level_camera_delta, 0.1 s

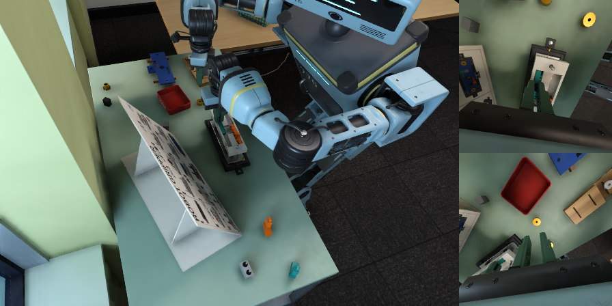R -35 740 841, 0 100 0, 8 0 100, 19. L 35 779 697, 0 100 0, 94 0 34, 7. Base. Camera 874, 7 81 58, 100 -9 0

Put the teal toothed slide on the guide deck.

R500500500 L500501500500499500512 B500500500
